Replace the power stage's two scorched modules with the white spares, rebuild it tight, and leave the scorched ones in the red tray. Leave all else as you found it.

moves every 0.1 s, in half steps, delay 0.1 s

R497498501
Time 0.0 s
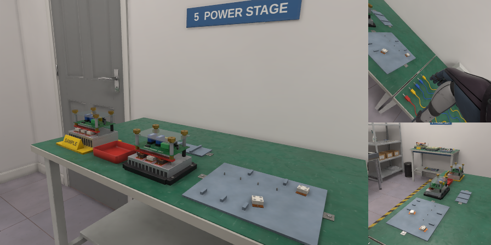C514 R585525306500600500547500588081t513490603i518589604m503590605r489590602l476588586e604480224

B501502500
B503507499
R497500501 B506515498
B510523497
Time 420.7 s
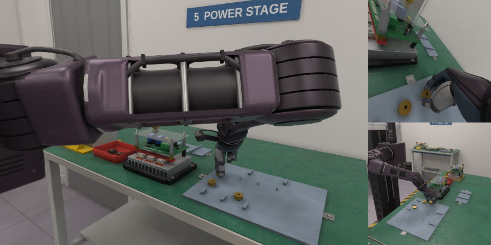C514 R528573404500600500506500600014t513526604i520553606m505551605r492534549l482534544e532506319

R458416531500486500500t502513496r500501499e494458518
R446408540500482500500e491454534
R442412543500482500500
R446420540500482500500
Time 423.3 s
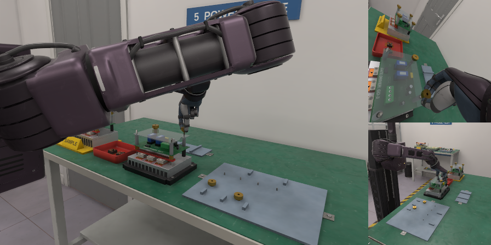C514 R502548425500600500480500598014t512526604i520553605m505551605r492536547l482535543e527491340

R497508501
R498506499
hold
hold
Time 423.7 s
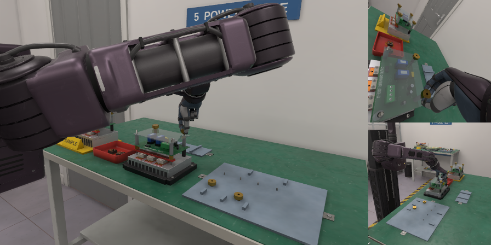C514 R502550425500600500480500598014t512526604i520553605m505551605r492536547l482535543e527492340

hold
hold
R497498501500506500500
R498500499500534500500
R498500499500566500500e494492510
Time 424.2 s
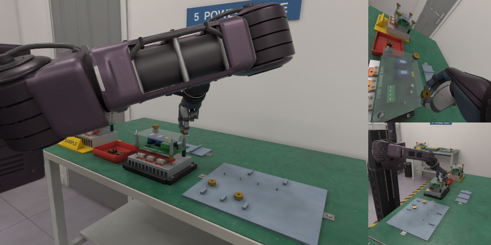C514 R502550425500600500483500599013t512526604i520553605m505551605r492536547l482535543e527492340

R497500501501590498500
R497500501501604498500
R497498501501610498500e466468561
R496498502502612501500t503514495e449454574
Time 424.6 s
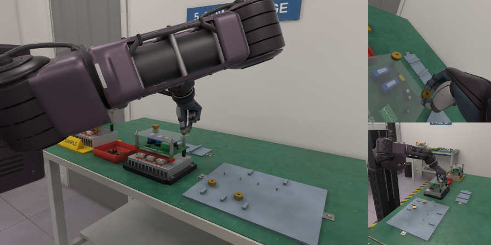C514 R502550425501600499542500591013t511526604i520553605m505551605r492536547l482535543e525490345

R496500502502610501500e423430582
R499500502500610500500e400416587
R499498502498612499500e389428585
R499498502498612499500e399460580
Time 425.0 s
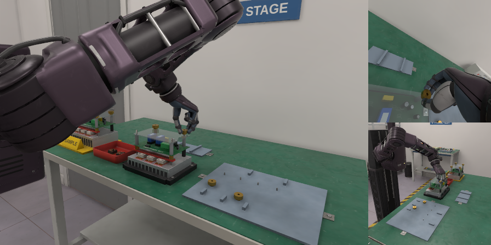C514 R502550425500600500592500538014t511525604i520552605m505551605r492536547l482535543e511478360

R499498502501586498500e425482556
R499498502501546498500t505515496
hold
hold
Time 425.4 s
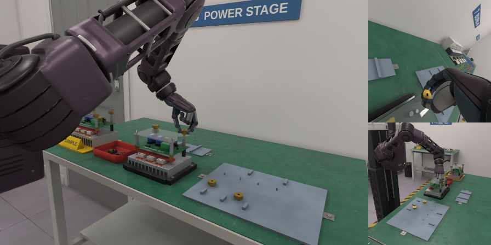C514 R502550425501600500600499492014t511525604i520552605m505551605r492536547l482535543e497472371

R499498502501500503500
hold
hold
R498500499500500500500
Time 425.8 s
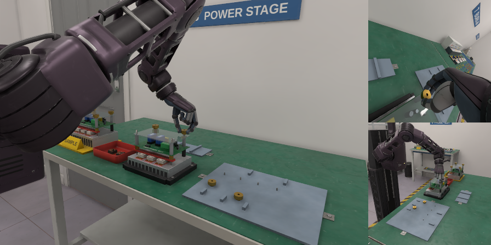C514 R502550425501600500600499490014t511525604i520552605m505551605r492536547l482535543e496472371

hold
hold
hold
R498500499500500500500
hold
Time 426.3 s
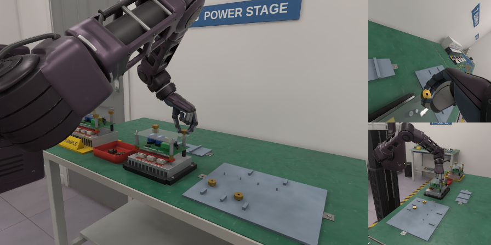C514 R502550425502600500600498490014t512525604i520552605m505551605r492536547l482535543e496472371

Rt505514495m500497499
hold
Rt504513496
R499498502t501506498i499497499m500499499
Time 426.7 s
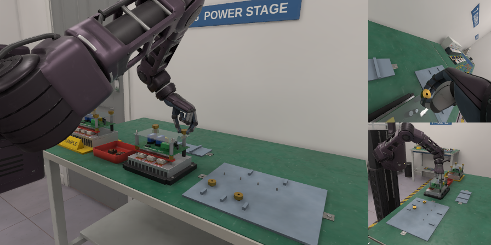C514 R502550424502600500600498490014t513525604i520552605m505550605r492536547l482535543e496472371

R501498503501502503500t499500500i500501500m500501500
R501498503501474503500t499498500i500503500m500503500
R499500502499434502500t500496500i500504500m500505500
R498500499499402502500t501497500
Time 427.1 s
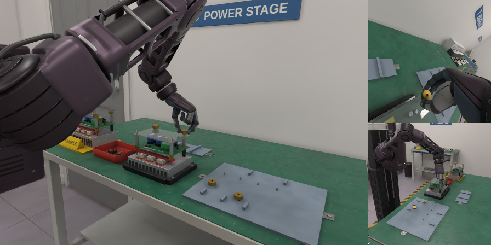C514 R502550425501600500600499501019t512522604i520554605m505553605r492536547l482535543e497472370

R497500498499392502500e576512426
R497498498500390500500i500501500m500503500r500500502l500500501e601550416
R498500499500392500500i500501500r500499503l500498505
R500500500500392500500r500497504l500499503
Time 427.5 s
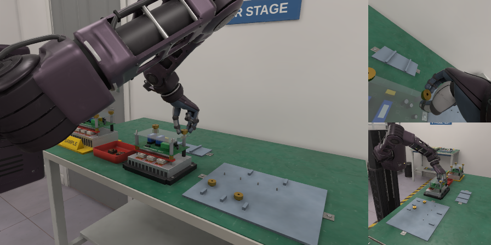C514 R502550425501600499574500567025t513520604i520557605m505557605r492536548l482535544e511474357

R498498499500392500500i500501500m501501500r500499505e560554426
R496498500501398503500l500500501
R500500500501404503500r500501503
R499500502502408501500r500500502e524546475
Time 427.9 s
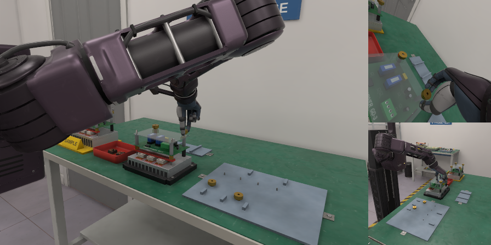C514 R502550425501600499521501598026t513520604i520558605m505558605r492534553l481534547e523485343

R497500501500408500500l501500501e528576489
R498500499500408500500t500505500i500496500m500496500l501499503
R501500498500402500500
R497500501500398500500t500505500i500496500m500495500
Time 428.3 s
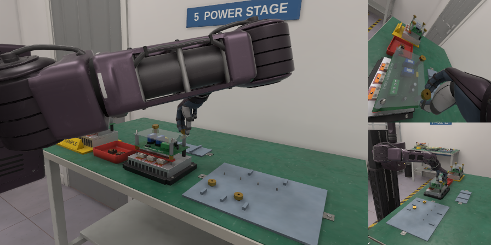C514 R502550425500600499454501589022t513522604i520556605m506557605r492534555l482533549e528497341

R495498501500426500500t500502500i499500500m500498500
Rt500503499i500497499m500499499
R498498496501526498500t501511496i499494498m499496498r500500498l500500498
R499500497501574498500t501516494i499492497m499494497
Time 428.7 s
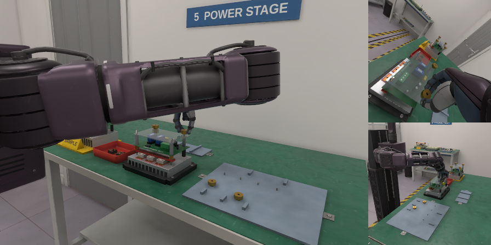C514 R502550425500600500422500563017t513524604i520555605m506554605r492534555l482532550e527504347

R497498498501596498500t502516495i499492498m500493498r500500498l501500498
R496498500503598499500t503515494i499490497m500493497r500500498l501501498e495438474
R497498501502596501500t503515495r500500498
R496498500502594501500t503517494i498489497m500492497r500500498l500500498e489468507
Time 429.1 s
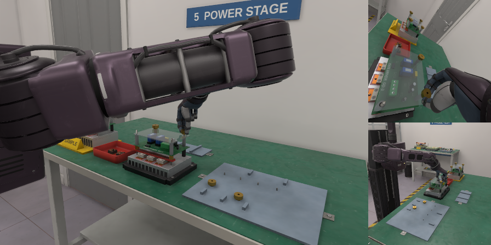C514 R502550425501600500474500596013t512527603i520554605m505552604r492534552l483533547e528497340

R497498501500598500500r500500498l500500498
R497498501500604500500
R497498501500608500500t505518494r500500498l500500498e471474557
R496498502502610501500e455458573
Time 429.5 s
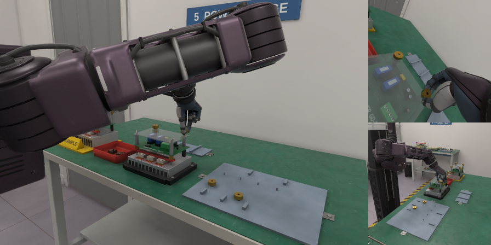C514 R502550424500600499539501592013t511527604i520553605m506552604r492534550l482533545e526491344

R496498502501610498500e431432582
R497498501501610498500r500501498l500501499e403414589
R497498501498610499500e384414587
R499498502500610500500e392444580
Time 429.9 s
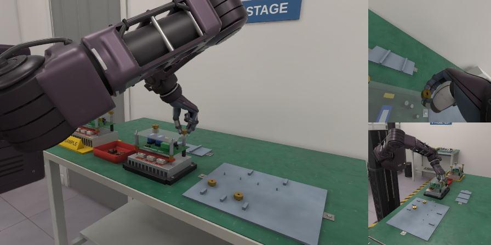C514 R502550424500600500591500542013t511526604i520553605m506551604r492535548l482534543e513480359

R499498502501596498500t503512496i499494498m499496498e418476563
R499498502501562498500t501502500i500499500m500499500r500500501
R502498501500508500500t500498500i500502500m500502500
R502498501499446502500t501497500i500504500m501504500e520486470
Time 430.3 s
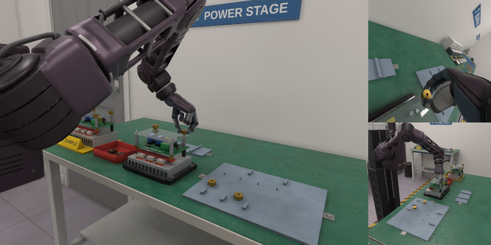C514 R502550425501600500600499491015t510525604i520553605m505552604r492535548l482534543e497472371

R500500500499402502500t501498500i500505500m500504500
R497500498499382502500i500502500m500503500e585518420
R495500497499376502500e612554406
R498500499499376502500t500500499l500499501e605564402
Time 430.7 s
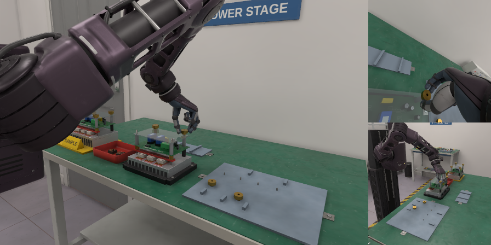C514 R502550425500600500586500551022t511522604i520557605m506556604r492535548l482534543e505471362

R498500499500378500500t501499499i500501500m500501500r500499503e581562411
R497500501500384500500t501499500m500502501r500499504l500499504e560556426
R497500501499392502500r500499503
R500498500499400502500
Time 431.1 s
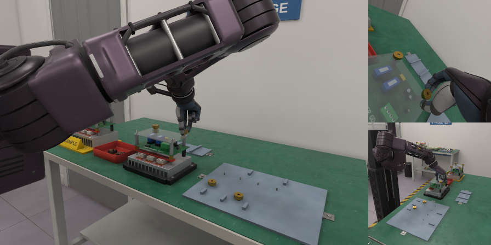C514 R502550425501600499523501597024t512521604i520558605m506558605r492534551l482533546e522483345

R499498502502406501500r500500502l500500501e530566476
R498498503502406501500l500500501e531598491
R500500500499396502500l500500501e522608510
R500500500499386502500t500504500i500496500m500495500r499500502l500500502
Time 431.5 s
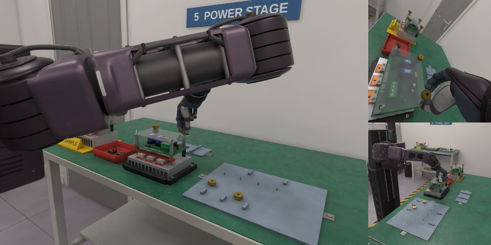C514 R502550425501600499468501595025t512521604i520558605m506558605r492534553l482533548e528495341

R497500501502378501500
R495498501502384501500t500504500i500496500m500495500e471522576
R496500500502424501500t500504500i500501500m500499500
R497498498501476498500t501504499i499498500m500497499e492490514
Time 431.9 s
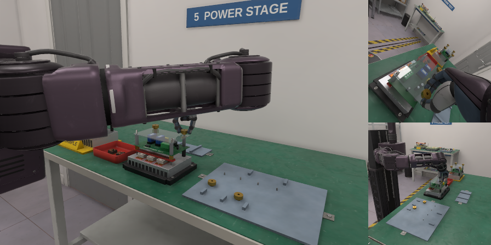C514 R502550425500600500408500538018t513524604i520555605m505554606r491534555l482533550e526508351

R498500496499542497500t501513496i499494498m499494497r500500498l501501498
R499500497499590497500t502519493i499490497m499490496
R499498497501612498500r500500497
R498498499503612499500t502518494i499491498m500489496l500500498e512450440
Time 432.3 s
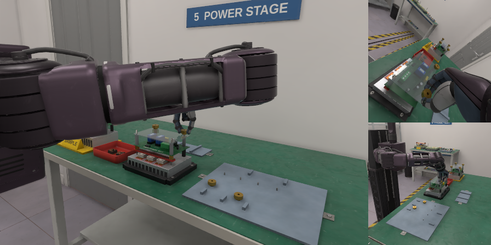C514 R502550425501600499418501557014t513526604i520553605m505553605r491534554l482533548e527505348

R497498501502606501500i498491497r500500498
R497498501502600501500i498490497r500500498l500500498
R496498500502598501500r500500498
R497498501503602499500e488476516
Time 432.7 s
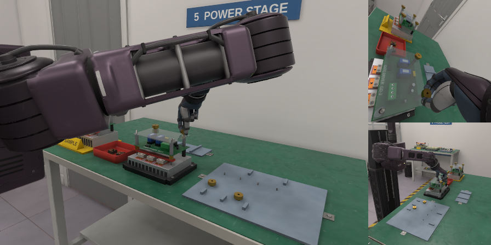C514 R502550425501600499484501599013t512527604i521553605m505552605r491534551l482534546e528495340

R497498501503606499500t503517494i498491497m500491496r500501498l500501498
R497498501500614500500
R496498502500620500500e454458577
R496498502500624500500t503516494i498492497m500492496r500501498l500501499e425426591
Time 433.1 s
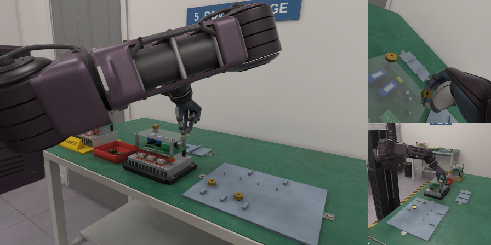C514 R502550424500600499545500589013t513527604i521553605m505552605r491534549l482534544e525491346

R497498501501624498500e397408595
R500498500501624498500i498493498r500501499e380416594
R500498500501620498500t503518493r500501499e383444584
R499496502501584498500t503519493i498492497e418472556
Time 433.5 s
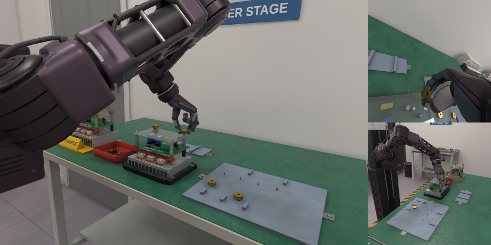C514 R502550425500600500598500518014t512526604i520552605m506551605r492535547l481535543e507476364

R499498502500540500500
Rt504519493m499491496
Rt505519493
hold
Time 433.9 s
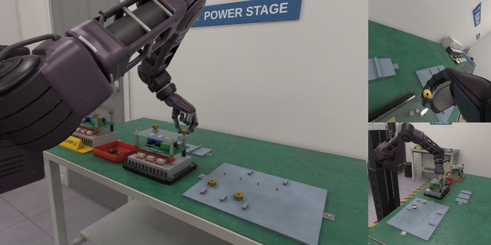C514 R502550425501600500600499491013t512526604i520552604m505551605r492536547l481535543e497473371

R498500499500500500500
hold
hold
hold
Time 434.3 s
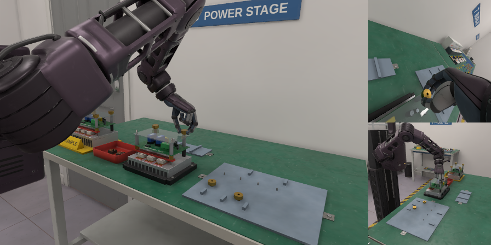C514 R501550425501600500600499491013t513526604i520552604m505551605r492536547l481535543e497473371

R498500499500500500500
hold
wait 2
R500498500501502503500t502514495i498494498m500494497
R499496502501496503500t501505499i499498500m500498500
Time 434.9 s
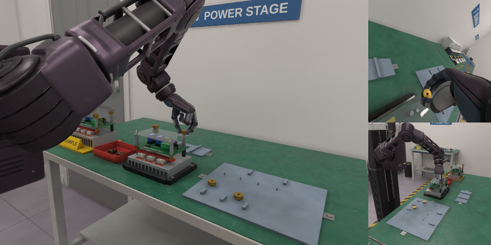C514 R501550425502600500600498491013t513526604i520552604m505551605r492536547l481535543e496473371

R499496502499458502500t500499500i500501500m500501500
R499498502499412502500t500497500i501503500m500503500
R498500499498384503500t500497500i501504500m500504500
R497500498498376503500i500502500m500503500e602538409
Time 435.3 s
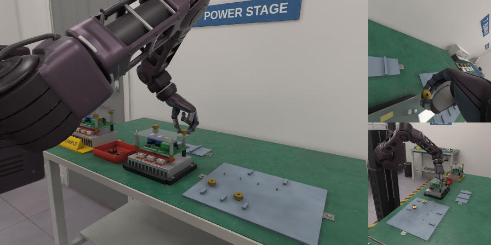C514 R502550425501600500599499516018t513523604i520554605m505553605r492536547l481535543e500471367

R497498498499376502500e611568403
R500500500502376501500i500501500m500502500r500499503l501498502
R500500500502384501500i500501500
R496500500499394502500t500499500i500502500m500502500l501498503
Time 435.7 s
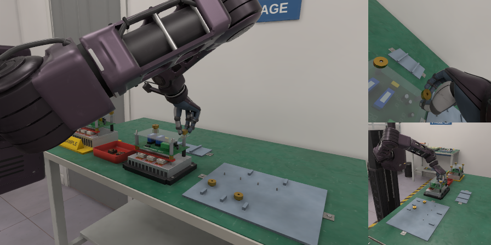C514 R502550425501600499554500584022t513521604i520556605m505556605r492536547l482535543e519480350

R496498500499402502500r500499505l500499504
R499498502502408501500m501501500r500499504e530554473
R501498503502410501500r500500503l500500503e534588485
R499500502500404500500r500500502e530610501
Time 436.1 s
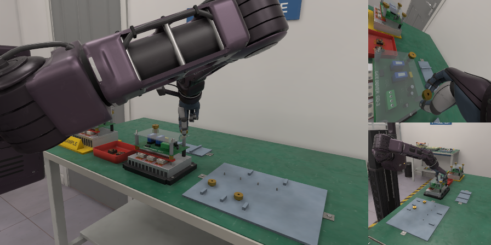C514 R501550425501600499489501599025t513521604i520558605m505558605r492534553l482533548e525487341

R498500499500392500500t500501500m500499500r500500502l500500502
R498500499500382500500t500504500i499497500m500495500
R497498501502378501500
R495498501502402501500t500504500i500497500m500495500e474522568
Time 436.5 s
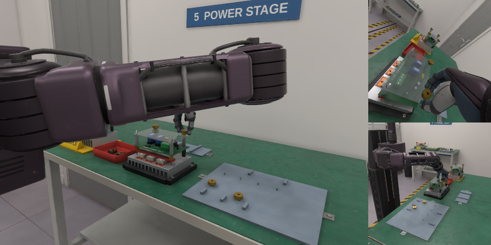C514 R502550425501600499428501569023t513522604i520557605m506557605r492534555l482533550e528505345

R496498500502446501500t500503500i500497500m499500500
R497498498499510497500t500499500i500497501m500501500
R499500497499570497500t500501500i500501501m500499500
R499498497501608498500t501509497i499498499m500494498r500500499l501500499e527466423
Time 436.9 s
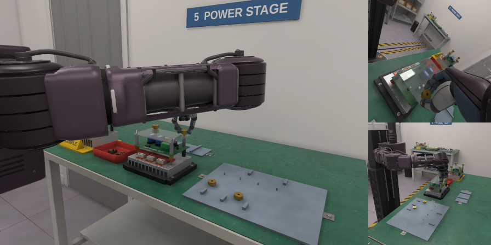C514 R502550425500600500407500536018t513524605i520554605m505554605r492534555l482533550e525508353

R498498499502616501500t501517494i499494497m500491496r500500497l501500498
R496498500502612501500t502519493i499491497m499488495
R497498501502604501500t501517494l501500498
R497496501503598499500t501517494r500500498l501500498
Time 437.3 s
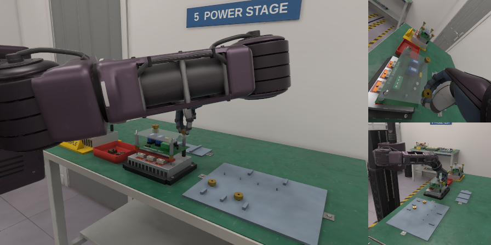C514 R502550425501600499447501585015t513526604i520554605m506553605r492534553l482533549e529500341

R497498501500600500500r500500498e489468510
R497498501500606500500t501518494r500500498l500500498
R499498502503614499500
R497496501503622499500r500500498l500500498e457458572
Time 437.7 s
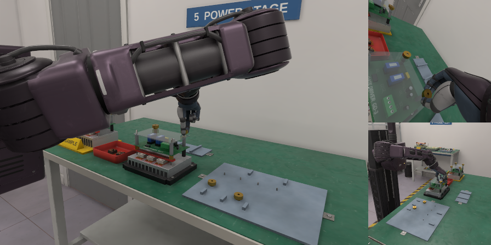C514 R502550425500600499511501599014t513526604i520553605m505553605r492534551l483533547e526493343

R497498501503622499500e429426588
R497498501500624500500e402406595
R500498500500624500500r500501498l500501499e381410595
R500498500501624498500t500514495i499495498m500491496e378436588
